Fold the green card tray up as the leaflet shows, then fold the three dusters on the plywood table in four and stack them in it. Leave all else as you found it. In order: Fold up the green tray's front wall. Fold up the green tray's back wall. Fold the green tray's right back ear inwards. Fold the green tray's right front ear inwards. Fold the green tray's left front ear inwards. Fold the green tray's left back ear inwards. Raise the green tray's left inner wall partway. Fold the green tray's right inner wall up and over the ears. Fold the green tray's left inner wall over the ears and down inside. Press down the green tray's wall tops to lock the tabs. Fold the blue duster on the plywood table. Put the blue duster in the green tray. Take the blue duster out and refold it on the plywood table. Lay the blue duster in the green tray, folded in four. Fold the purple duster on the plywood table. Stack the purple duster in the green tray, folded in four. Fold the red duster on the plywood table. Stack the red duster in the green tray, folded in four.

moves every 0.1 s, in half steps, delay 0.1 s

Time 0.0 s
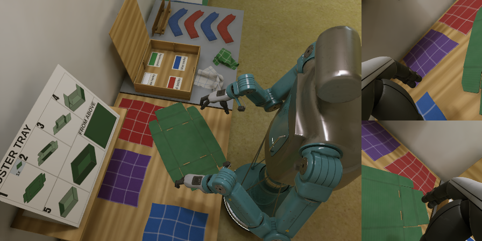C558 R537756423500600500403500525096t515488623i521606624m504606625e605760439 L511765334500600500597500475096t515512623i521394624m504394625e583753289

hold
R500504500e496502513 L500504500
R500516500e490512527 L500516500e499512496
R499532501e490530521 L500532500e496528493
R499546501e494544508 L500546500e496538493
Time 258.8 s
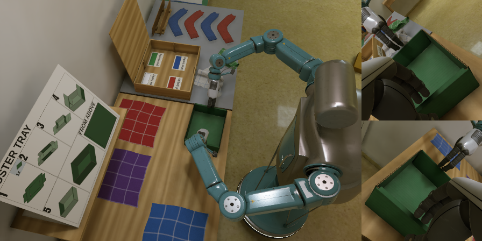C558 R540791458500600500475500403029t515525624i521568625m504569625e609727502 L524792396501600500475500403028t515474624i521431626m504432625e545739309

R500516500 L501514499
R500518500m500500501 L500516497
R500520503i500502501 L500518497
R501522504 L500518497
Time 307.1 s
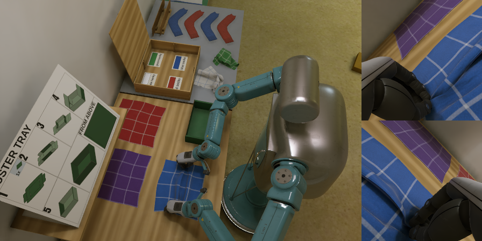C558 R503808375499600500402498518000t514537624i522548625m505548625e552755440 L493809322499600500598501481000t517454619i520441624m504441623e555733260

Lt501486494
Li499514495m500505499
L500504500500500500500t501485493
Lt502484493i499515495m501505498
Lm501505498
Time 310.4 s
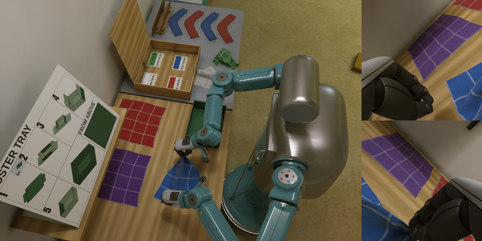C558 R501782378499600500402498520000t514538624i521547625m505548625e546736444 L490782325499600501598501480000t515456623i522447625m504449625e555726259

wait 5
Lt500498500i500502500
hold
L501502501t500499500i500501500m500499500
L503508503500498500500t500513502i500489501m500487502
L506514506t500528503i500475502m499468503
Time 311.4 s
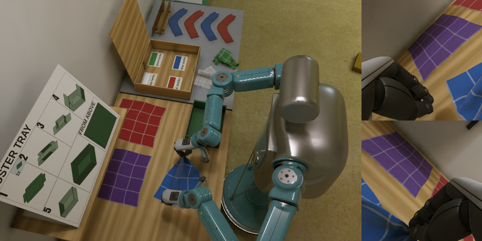C558 R501782378499600500402498521000t514538624i521547625m505548625e546736444 L490782325499600501598501480000t515456624i522446626m504448625e555726259

L506518508500498500500t500541501i499466500m500460500
L506518508500496500500t500533499i499475499
L506518506i499483497m501486497
L506516506500496500500m500495498
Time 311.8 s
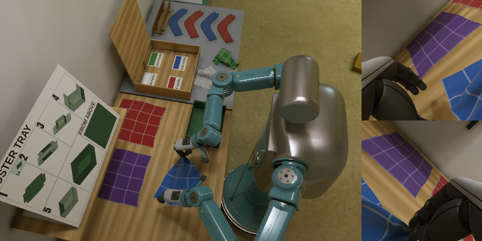C558 R501782378499600500402499521000t514538624i521547625m505548625e546736444 L491785326499600500598501482069t515495626i521413627m504409626e554727259

L506516508i500495499
L506518508500496500500m500499500
L504518507
L504516507500498500500
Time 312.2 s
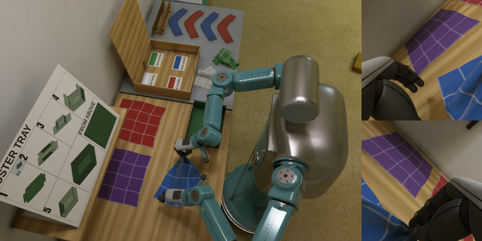C558 R501782378499600500402498521000t514538624i521547625m505548625e546736444 L493789328499600500599501484079t515500625i521406625m504406625e553729260

L504516507500496500500
L504518507
L504518507500498500500
L504518507500498500500
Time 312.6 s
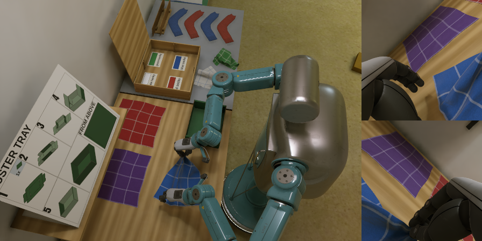C558 R501782378499600500402498521000t514538624i521547625m505548625e546736444 L493792329499600500599501487079t515500625i521406625m504406625e552731261

L506518508500496500500
L504516510
L503516508
L503516506
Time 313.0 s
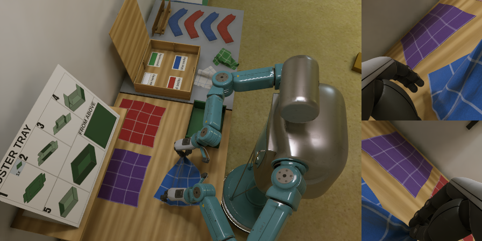C558 R501782378499600500402498521000t514538624i521547625m505548625e546736444 L495796331499600501599501489079t515500625i521406625m504406625e550733263

L504518507
L503518508
L503516508
L504516507
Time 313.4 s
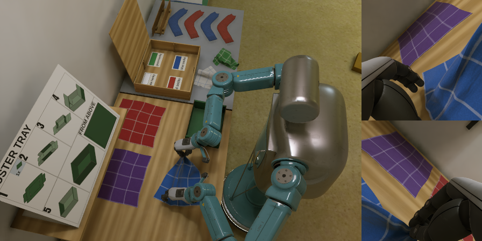C558 R501782378499600500402498521000t514538624i521547625m505548625e546736444 L495800333499600500599501489079t515500625i521406625m504406625e549735264

L506518508
L503518508
L503516508
L501514507
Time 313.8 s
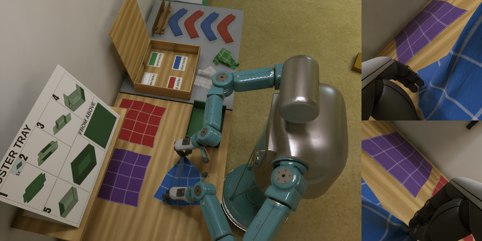C558 R501782378499600500402498521000t514538624i521547625m505548625e546736444 L496804335499600500599501489079t515500625i521406625m504406625e548738265

L501508504
hold
L500500500
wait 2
L500506500
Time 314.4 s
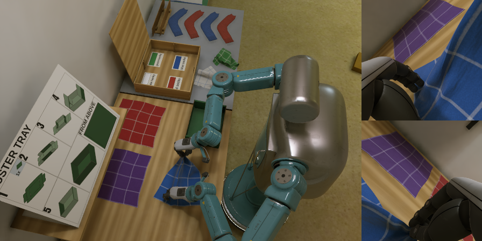C558 R501782378499600500402498521000t514538624i521547625m505548625e546736444 L496805335499600500599501489079t515500625i521406625m504406625e548739266

L500512500
L500516500
L500516500
L500512500
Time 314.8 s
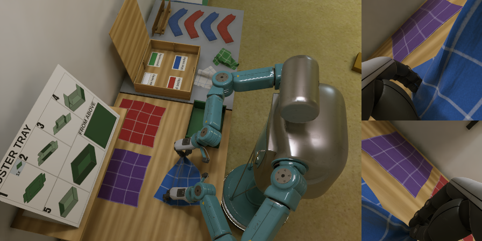C558 R501782378499600500402498521000t514538624i521547625m505548625e546736444 L496808335499600500599501489079t515500625i521406625m504406625e548740266

L500508500
L500506500
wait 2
Lt501497500i500505500m500504500
Lt500496500i500506500m500505500
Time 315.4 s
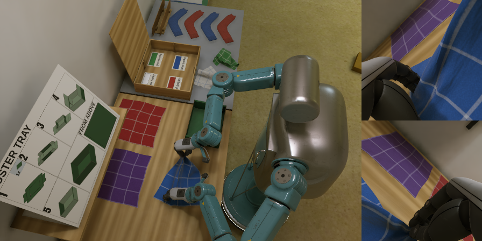C558 R501782378499600500402498521000t514538624i521547625m505548625e546736444 L496809335499600500599501489079t515501624i521406625m504406625e548740266

Lt500495500i500506500m500505500
Lt500495500i500506500m500505500
Lt500494500i500506500m500505500
Li500506500m500505500
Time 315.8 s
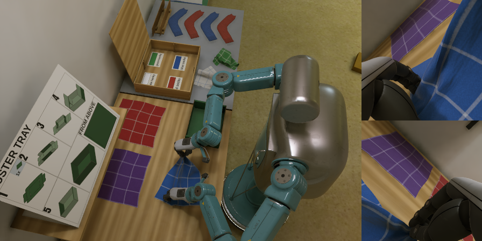C558 R501782378499600500402498521000t514538624i521547625m505548625e546736444 L496809335499600500599501489070t515498624i521414625m504411625e548740266

Lt501494500i500505500m500505500
Lt501494500i500505500m500505500
Lt501494500i500505500m500505500
Lt500493500i500505500m500504500
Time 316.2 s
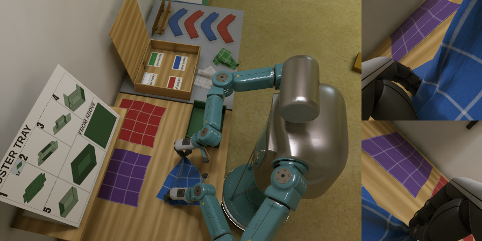C558 R501782378499600500402498521000t514538624i521547625m505548625e546736444 L496809335499600500599501489060t515494624i521420625m504417625e548740266

Li500505500m500504500
Lt500493500i500505500m500504500
Li500505500m500504500
Lt501494500i500505500m500504500
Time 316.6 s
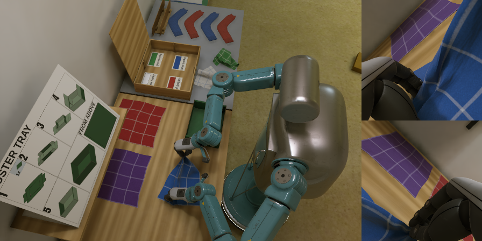C558 R501782378499600500402498521000t514538624i521547625m505548625e546736444 L496809335499600501599501489051t515490624i521426625m504422625e547740266

Lt501494500i500505500m500504500
Li500505500m500504500
Lt500495500i500505500m500504500
Lt500495500i500505500m500504500
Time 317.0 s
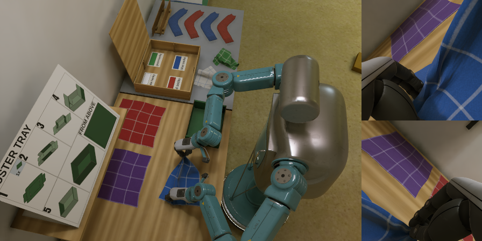C558 R501782378499600500402498521000t514538624i521547625m505548625e546736444 L496809335499600501599501489043t515486624i521430625m504426625e548740266

Lt500495501i500505500m500504501
Lt500495501i500505500m500504501
Lt500494500i500505500m500504500
Lt500493500i500505500m500505500
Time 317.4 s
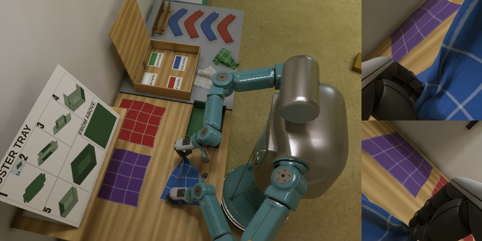C558 R501782378498600500402498521000t514538624i521547625m505548625e546736444 L496808336499600501599501489035t515483625i521436625m504431625e548740266

Lt501492500i500506500m500505500
Li500506500m500505500
Lt501492500i500506500m500505500
Lt500492500i500506500m500505500
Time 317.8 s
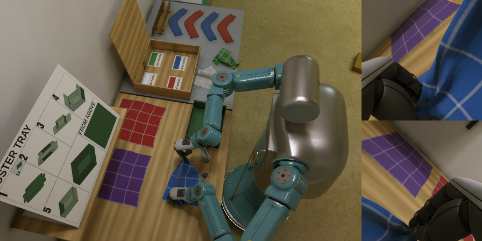C558 R501782378498600500402498521000t514538624i521547625m505548625e546736444 L496808335499600501599501489023t515478625i521443626m504438625e547740266

Lt500491499i500506499m500505500
Lt500491499i500507499m500505500
Lt501492499i500506499m500505500
Lt501493500m500505500
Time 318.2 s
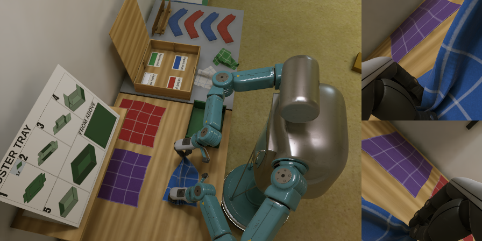C558 R501782378499600500402498521000t514538624i521547625m505548625e546736444 L496808335499600501599501489009t514471625i521450626m504444625e547740266

Lt501494500m500505500
Lt500494500m500505500
Lt500499500m500506500
Lt501490497i500504498m500503498
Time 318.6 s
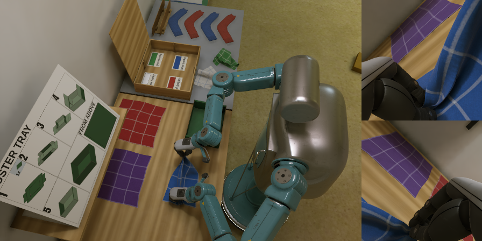C558 R501782378498600500402498521000t514538624i521547625m505548625e546736444 L496808336499600501599501489002t515468625i521452625m504449626e548740266

Lt502478493i499512495m500506496
Lt504468487i498518491m501508494
Lt504468487i496518491m501509495
Lt503468486
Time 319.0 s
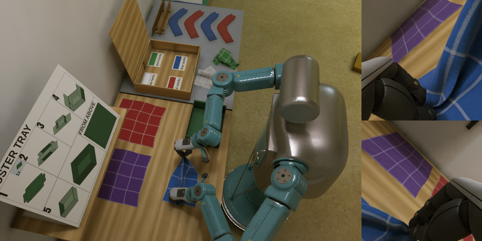C558 R501782378498600500402498521000t514538624i521547625m505548625e546736444 L496808335499600501599501489000t515466625i522453625m504450625e548740266

Lm500509495
Li497519490
hold
hold
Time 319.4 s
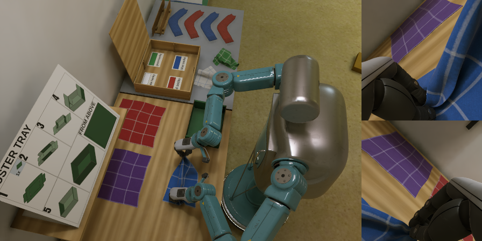C558 R501782378498600500402498521000t514538624i521547625m505548625e546736444 L496808336499600501599501488000t514465625i521453625m503451625e548740266

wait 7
R497498500 L499490496
R497496500 L497474494
R497494500 L496462496m502509496
R497494500 L497460494
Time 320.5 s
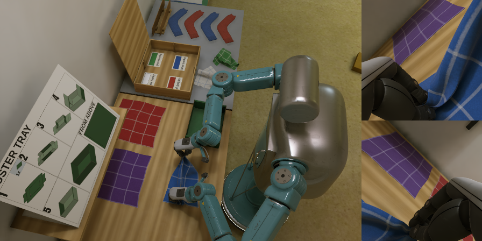C558 R501781378499600500402499521000t514538624i521547625m505548625e546736444 L496805335499600500599501489000t514465625i521452625m503452624e548739266

R496494499 L494462494500502500500
R496494499 L494462494500504500500
R496496501 L492462494500504500500
R496496501 L490464493500504500500m500509495
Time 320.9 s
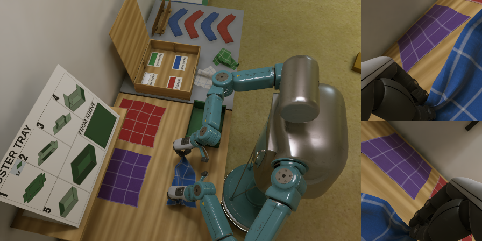C558 R500780378499600500402499521000t514538624i521547625m505548625e546735443 L495797334499600500599501487000t514465625i521452625m505451625e549735264

R494496500 L489464492500504500500e503476494
R496496499 L489462492500504500500
R496496499 L486462492500504500500
R494496500 L484466490500504500500
